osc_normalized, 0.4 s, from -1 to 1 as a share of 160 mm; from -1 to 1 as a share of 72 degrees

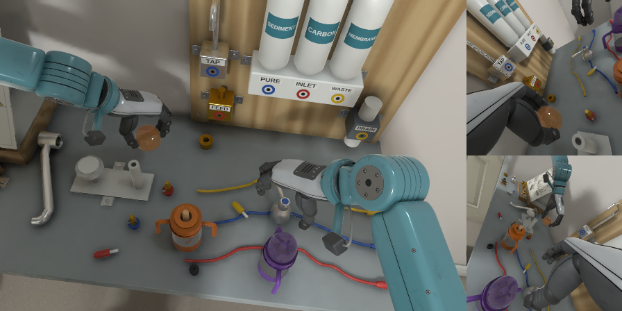R 502 -208 174, 0 0 -100, 35 94 0, 76, tips 15 1 124, 21 92 126, 4 93 126. L 545 94 131, 1 -1 -100, -86 50 -1, 42, tips 16 -18 124, 21 -75 125, 3 -74 126. Base. Camera 185 -211 731, 54 18 -82, 42 -90 8

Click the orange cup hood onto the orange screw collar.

[0.000, 0.000, 0.000, 0.000, 0.000, 0.000, -0.58, 0.000, 0.000, 0.000, 0.000, 0.000, 0.000, 0.000, 0.000, 0.000, -0.384, -0.513, 0.217, -0.001, 0.000, -0.050, 0.43, -0.002, -0.006, -0.006, 0.002, 0.006, -0.003, 0.004, 0.004, -0.006, 0.000, 0.000, 0.000]
